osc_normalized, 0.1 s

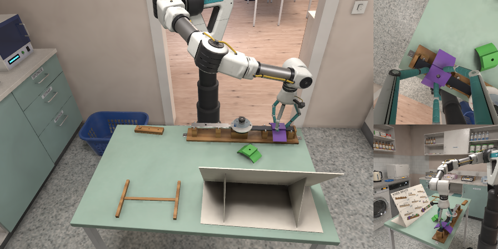R 438 176 74, -1 -2 -100, -44 -90 2, 43, tips 0 -26 198, 25 15 199, -24 15 199. Base. Camera 1171 -495 877, -74 22 -64, 34 94 -7

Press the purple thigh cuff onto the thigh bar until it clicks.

[-0.001, 0.000, -0.014, -0.006, 0.001, -0.005, 0.68, 0.000, 0.000, 0.000, 0.010, -0.012, 0.002, -0.006, -0.011, 0.000, 0.000, 0.000, 0.000]
